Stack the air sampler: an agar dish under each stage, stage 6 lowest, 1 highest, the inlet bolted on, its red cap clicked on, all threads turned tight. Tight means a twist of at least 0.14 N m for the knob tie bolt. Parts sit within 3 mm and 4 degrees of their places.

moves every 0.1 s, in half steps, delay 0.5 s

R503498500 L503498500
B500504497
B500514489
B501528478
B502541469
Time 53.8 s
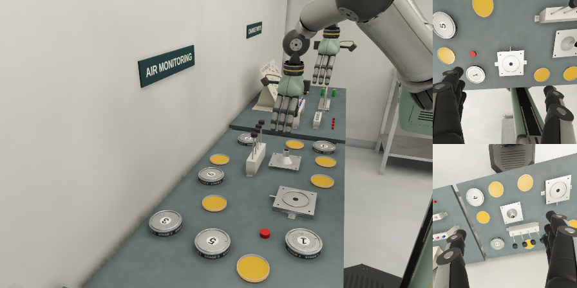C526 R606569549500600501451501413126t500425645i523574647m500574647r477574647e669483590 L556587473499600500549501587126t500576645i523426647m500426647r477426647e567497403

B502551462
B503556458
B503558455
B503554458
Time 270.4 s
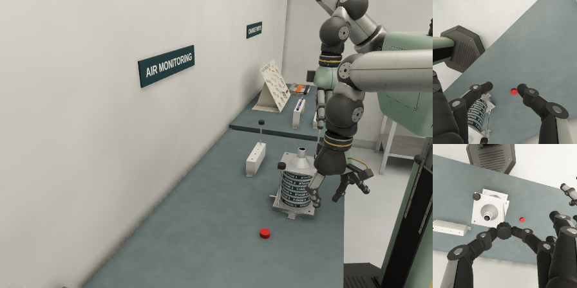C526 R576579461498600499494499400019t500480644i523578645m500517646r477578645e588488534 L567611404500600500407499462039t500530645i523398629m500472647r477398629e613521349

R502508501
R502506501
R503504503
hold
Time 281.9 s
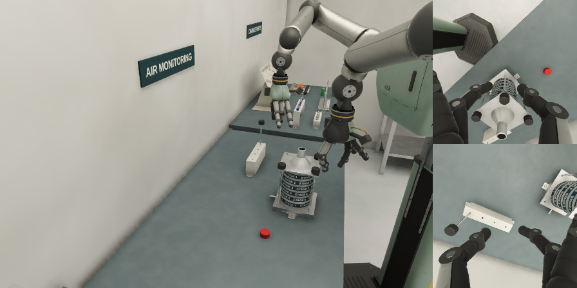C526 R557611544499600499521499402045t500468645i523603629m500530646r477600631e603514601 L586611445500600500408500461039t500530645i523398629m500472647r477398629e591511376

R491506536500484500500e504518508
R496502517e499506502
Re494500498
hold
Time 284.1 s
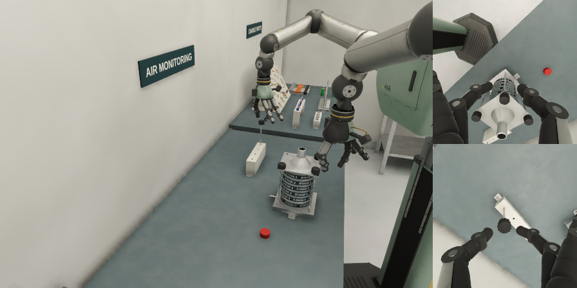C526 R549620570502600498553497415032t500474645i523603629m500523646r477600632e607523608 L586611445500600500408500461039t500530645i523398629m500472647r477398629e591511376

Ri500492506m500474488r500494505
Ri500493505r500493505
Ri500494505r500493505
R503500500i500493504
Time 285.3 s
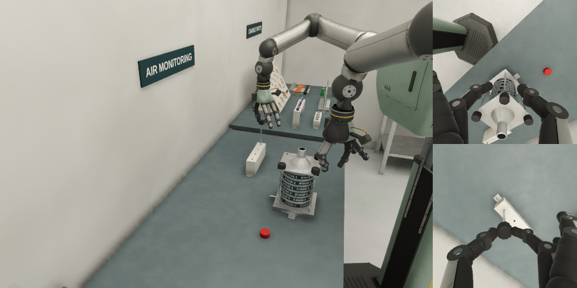C526 R549623570502600498553497415019t500480644i523586641m500517645r477588641e607526609 L586611445500600500408500461039t500530645i523398629m500472647r477398629e591511376

R517430434500460500500e487456471
R522446415500450500500e480450461
R524450406501446498500r500496502e475448454
R526450405501444498500e479440447
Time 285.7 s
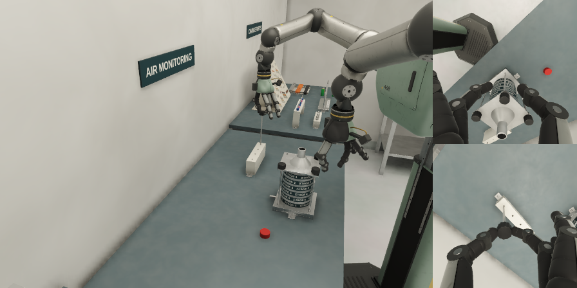C526 R550607569501600499556498417019t500480644i523579645m500517645r477584642e609519608 L586611445500600500408500461039t500530645i523398629m500472647r477398629e591511376

R524452406500446500500e485436442
R524450406500446500500e484444441
R520452405498446499500e478454438
R516456405498448499500e476460434
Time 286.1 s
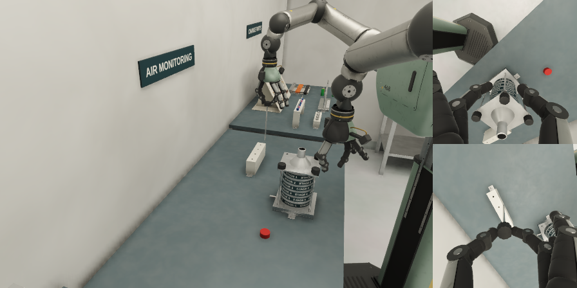C526 R553596555502600500577499437019t500480644i523578645m500517645r477582643e608511603 L586611445500600500408500461039t500530645i523398629m500472647r477398629e591511376

R510462402498448499500e474464427
R508468401498448499500e473468422
R511474398498448499500
R515482399498450499500
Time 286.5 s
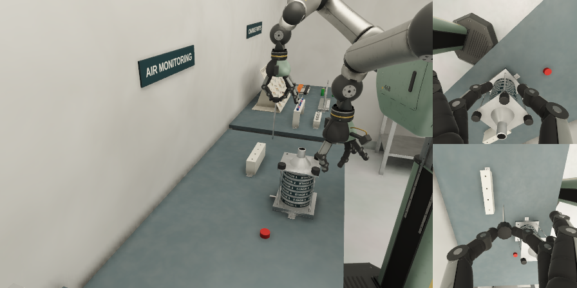C526 R558584532502600501598498478019t500480644i523578645m500517645r477578645e603496588 L586611445500600500408500461039t500530645i523398629m500472647r477398629e591511376

R517494409498454499500
R518504427498462499500
R514510447500472500500
R511508465500482500500
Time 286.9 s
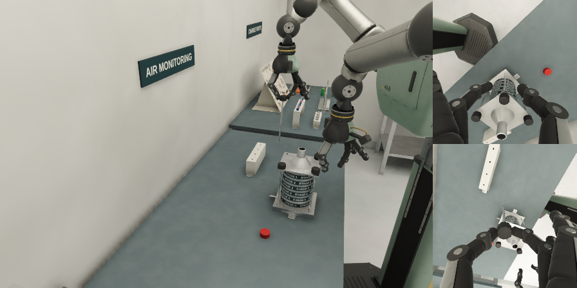C526 R559577511503600502599497517019t500480644i523578645m500517645r477578645e598488571 L586611445500600500408500461039t500530645i523398629m500472647r477398629e591511376

R505504484
R503500497497498500500
hold
hold
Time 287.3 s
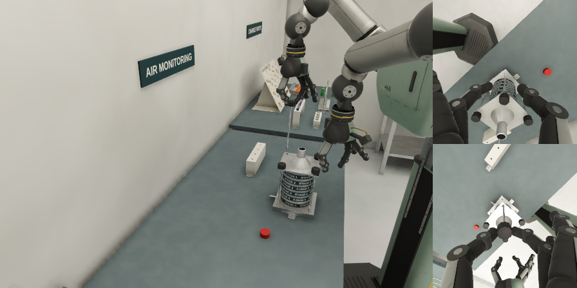C526 R563578494503600503589496545019t500480644i523578645m500517645r477578645e594486558 L586611445500600500408500461039t500530645i523398629m500472647r477398629e591511376

hold
hold
R503500503
R502500504
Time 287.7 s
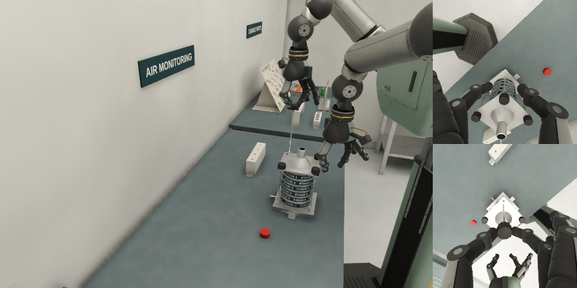C526 R563578492503600502588496548019t500480644i523578645m500517645r477578645e593487557 L586611445500600500408500461039t500530645i523398629m500472647r477398629e591511376

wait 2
R503498503
R502496510
R502496517499500502500
R503502515e507498511
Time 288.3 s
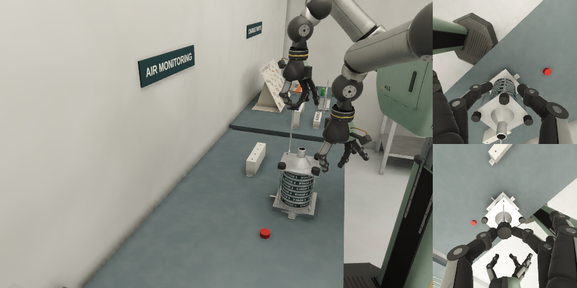C526 R563579492503600502588497548019t500480644i523578645m500517645r477578645e593487557 L586611445500600500408500461039t500530645i523398629m500472647r477398629e591511376

R502506510
R502508504
R502508501
R502508501
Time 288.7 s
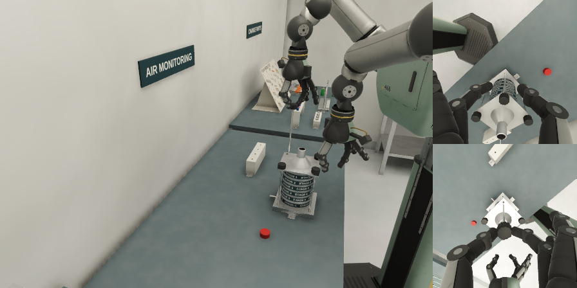C526 R563578494502600502588497548019t500480644i523578645m500517645r477578645e594487559 L586611445500600500408500461039t500530645i523398629m500472647r477398629e591511376

R502508501
R502508501
R504508501
R504504501
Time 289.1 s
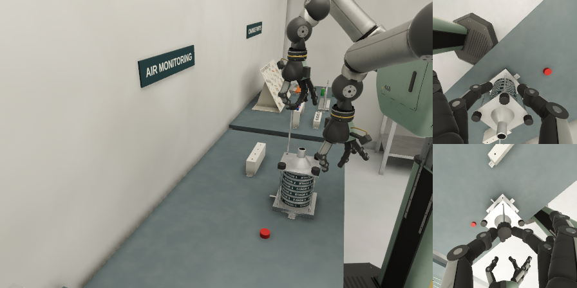C526 R563580495502600502588497548019t500480644i523578645m500517645r477578645e594487560 L586611445500600500408500461039t500530645i523398629m500472647r477398629e591511376

hold
hold
R502510501
R502526501
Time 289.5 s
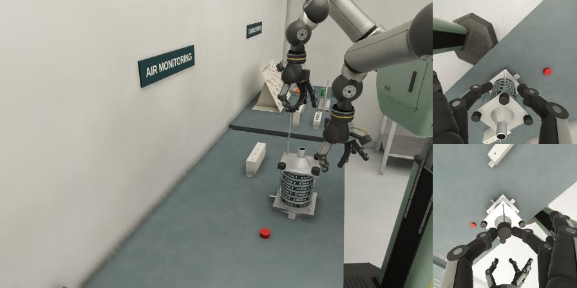C526 R562582495502600502588497548019t500480644i523578645m500517645r477578645e593488560 L586611445500600500408500461039t500530645i523398629m500472647r477398629e591511376

R502550501
R500570503497500500500
R500582503
R503582503e466540491
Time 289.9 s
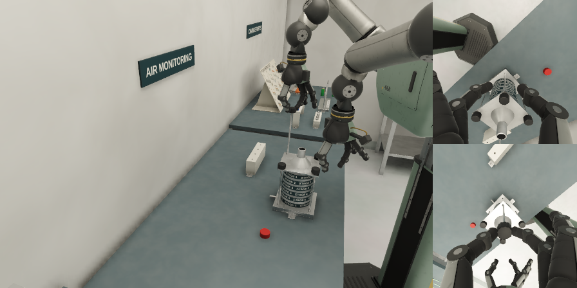C526 R563583495502600502588497548019t500480644i523578645m500517645r477578645e592488560 L586611445500600500408500461039t500530645i523398629m500472647r477398629e591511376

R504574501
R503556500
R503536500
R502518501
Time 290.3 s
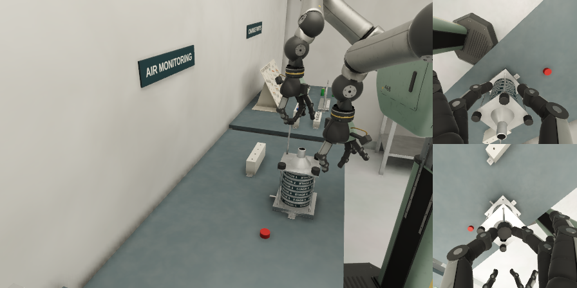C526 R562597495502600501588498548019t500480644i523578645m500517645r477578645e586496560 L586611445500600500408500461039t500530645i523398629m500472647r477398629e591511376

R503508503
hold
hold
hold
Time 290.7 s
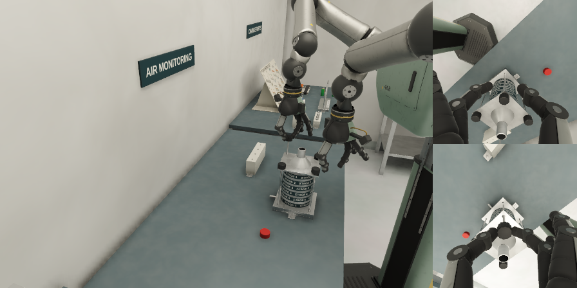C526 R562611495502600501588498548019t500480644i523578645m500517645r477578645e581502558 L586611445500600500408500461039t500530645i523398629m500472647r477398629e591511376

R501506498
R500514497502500501500
R501520498
R503520500
R503518500
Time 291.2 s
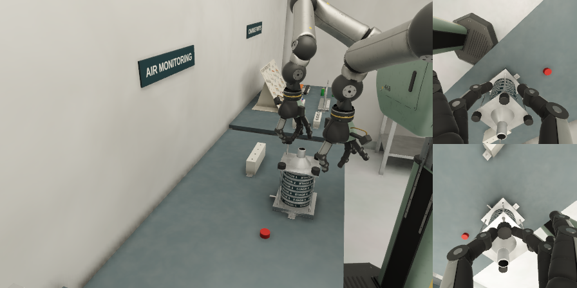C526 R562612496502600501588498548019t500480644i523578645m500517645r477578645e581503558 L586611445500600500408500461039t500530645i523398629m500472647r477398629e591511376

R502514501500500500500
R504512501
R504508501
R503508500
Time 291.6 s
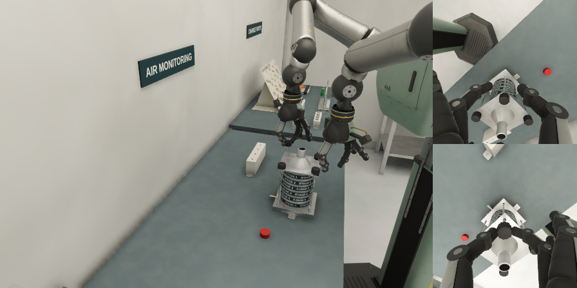C526 R562615495502600502588498548019t500480644i523578645m500517645r477578645e579505556 L586611445500600500408500461039t500530645i523398629m500472647r477398629e591511376

R502506501
R502504501
hold
hold
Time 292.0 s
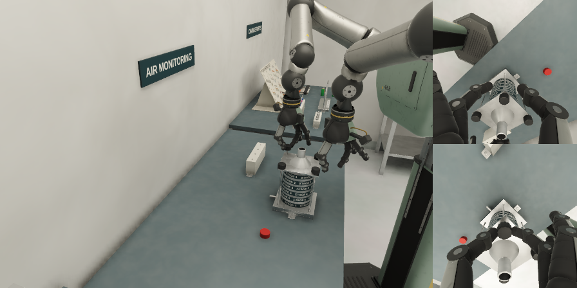C526 R562618495502600502588498548019t500480644i523578645m500517645r477578645e578507556 L586611445500600500408500461039t500530645i523398629m500472647r477398629e591511376

hold
R503502500 L496502515
R502506501 L489506530
R500508503500504500500 L480510543
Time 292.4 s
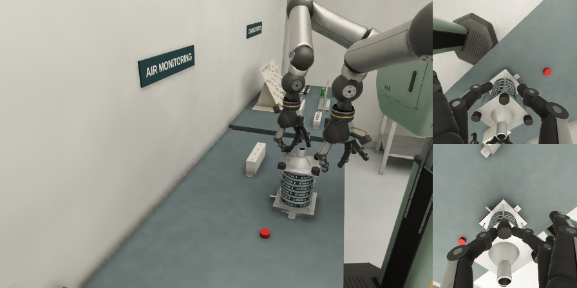C526 R562620495502600502588498548019t500480644i523578645m500517645r477578645e577508555 L586611445500600500408500461039t500530645i523398629m500472647r477398629e591511376

R502506501500510500500 L474512551
R503504503500520500500 L478510546
R503500500500530500500e499504502 L485506534
R503500500500536500500 L496502517500500500500
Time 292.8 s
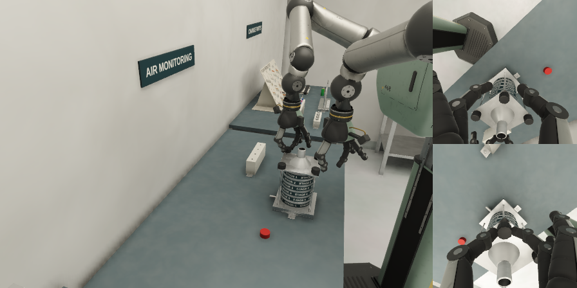C526 R562621495502600502588498548019t500480644i523578645m500517645r477578645e577508555 L585611447500600500408500461039t500530645i523398629m500472647r477398629e590511377

R503500500500538500500 L501500506
R502500501500538500500
R502500501500536500500
R503500500500536500500
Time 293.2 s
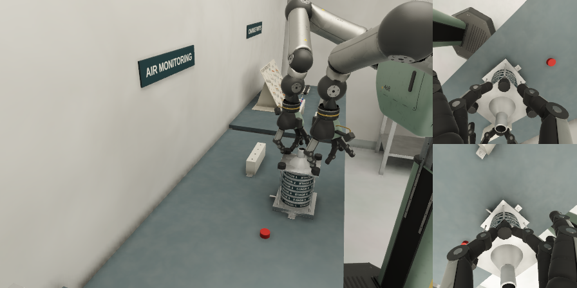C526 R562622495502600501594498535019t500480644i523578645m500517645r477578645e576510555 L580614457501600500408500461039t500530645i523398629m500472647r477398629e583513389

R503500500500538500500
R502500501500536500500
R502500501500534500500e499504502
R503500500500522500500
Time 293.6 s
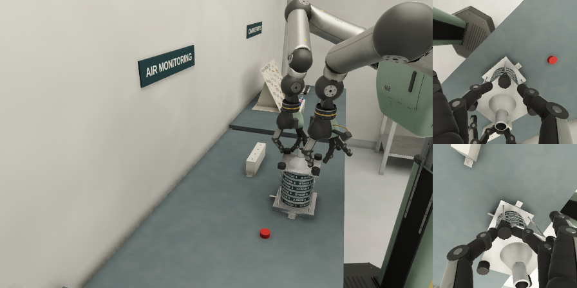C526 R562622495502600501600498508019t500480644i523578645m500517645r477578645e576512557 L580614458501600500408501461039t500530645i523398629m500472647r477398629e583513390

hold
hold
R502500501499498502500t500513495m500481492 L502514504503494503500t500498500m500502500
R502500501499496502500t500504499m500493498 L499528507507490503500t500495500m500505500
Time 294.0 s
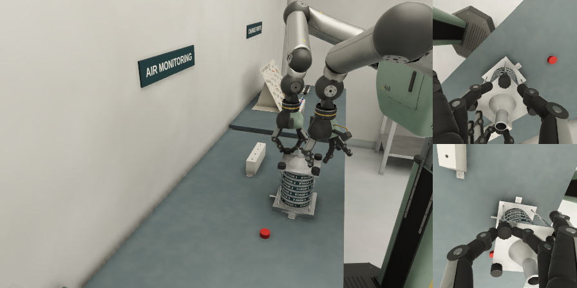C526 R562622495502600500598498481019t500480644i523578645m500517645r477578645e576513558 L580614458501600500408501461039t500530645i523398629m500472647r477398629e583513390

R500500503497492500500t500499500m500500501 L499530504507490503500t500492498i500501501m500513496r500501502
R502502504493490499500m500501500 L502526501507490503500t500499500i500500499m500501500r500499500
R502502504490488500500t500499500 L502518501506492502500t500499500m500501500
R502500504490482500500t500499500m500500499 L502512501503494503500m500496502
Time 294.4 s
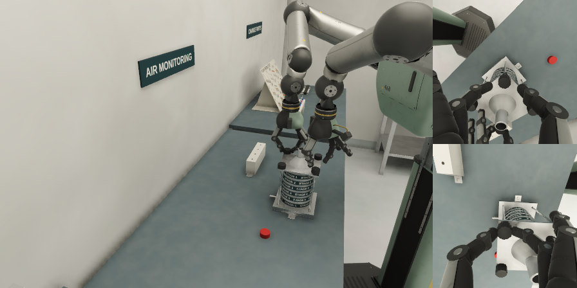C526 R562622495502600500597498478019t500480644i523578645m500517645r477578645e576513558 L580614458500600500408500461039t500530645i523398629m500472647r477398629e583513390

R502498501493458502500t500498500m500500499 L502506501i500498498
R503498500496432505500 L503504500502498501500i500498498
R501498498497414507500t500498500e503482487 L503502500503492500500e503498500
R501498498498406509500t500499500 L504500498501478498500
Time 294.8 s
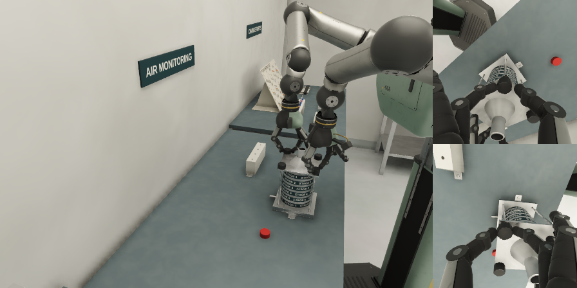C526 R562622495502600495599497485023t500479644i523578645m500520646r477578645e576514562 L579621459498600506411501454029t500525644i523400631m500478646r477397629e581520387

R503498500498400509500t500501500 L504498498501442496500i500498498
R503498500497400507500 L503498500501412493500i500495496
R502500501495398509500t500501500i500503499m500501500r500503499e506480487 L502498501502410491500
R502500501495400509500t500499500i500510495m500502501r500510495 L502498501502432494500
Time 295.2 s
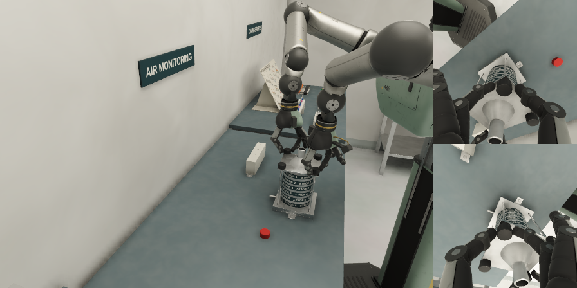C526 R562622496503600493596499529025t500477644i523578645m500520645r477578645e577512563 L579622459497600508413501450031t500525645i523402633m500476647r477399630e581520386

R503498500497398507500e498502499 L503498500501462498500
R503498500497398507500i500507496r500507496 L503500500500486500500i500498498
R502498501495398509500i500505496r500506496
R502498501497398510500i500509493m500501500r500509493e499504502
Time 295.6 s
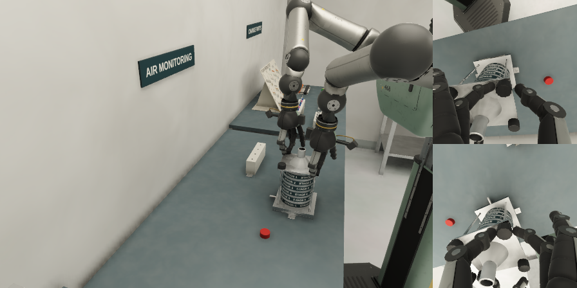C526 R562622496503600493550505587025t500477644i523579645m500520645r477579645e579508560 L579622459497600507451505413031t500525645i523401632m500476647r477399630e581522386

R503500500498400509500i500511492r500510492 Li500497498
R503500500497404507500t500499500r500510493 L503498500
R503498500497418507500t500499501i500507495r500507495 Li500498498
R504498501498438506500i500505496r500505496
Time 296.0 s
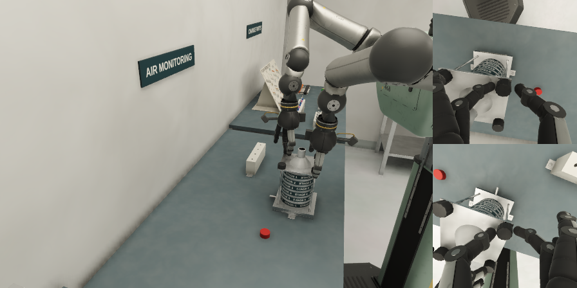C526 R562622496503600493476508597028t500476644i523588640m500522646r477588640e579506560 L579622459497600507467506406031t500525645i523399631m500476647r477399630e581523385

R503498500499466502500
Rr500502498
hold
Ri500501499m500501500
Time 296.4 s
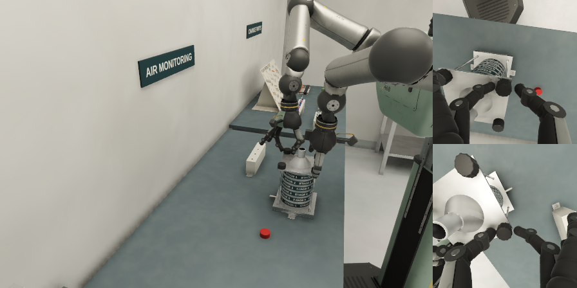C526 R562622496503600493419506559029t500476644i523599632m500523646r477600632e579506559 L579622459497600507467506406031t500525645i523398629m500476647r477399630e581523385

Rt500502500m500499500 Lt500499501m500502500
R503498500500502500500t500505500m500496500 L502498501500502500500t500496501m500506500
R503498500500504500500t500505500 L502498501500506500500t500496500
R502498501500508500500t500505500m500496500 L502498501500508500500t500494500m500506500
